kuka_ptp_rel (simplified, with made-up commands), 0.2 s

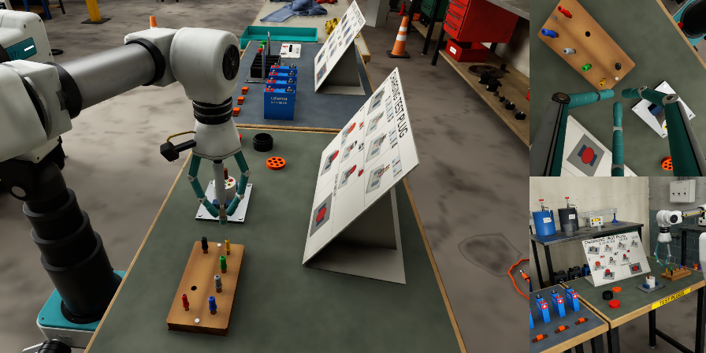R joints 112 50 -102 124 101 -85 -31, 502 -168 98, 0 1 -100, -24 97 1, 15, tips 0 -14 200, 12 7 200, -12 7 199. Torso joints 308. Base. Camera 626 -654 545, -7 80 -59, 100 9 0

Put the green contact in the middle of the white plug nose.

PTP_REL {A1 0.05, A2 3.70, A3 -0.99, A4 -0.88, A5 -0.86, A6 -0.43, A7 -4.49}
GRIP(15.1)
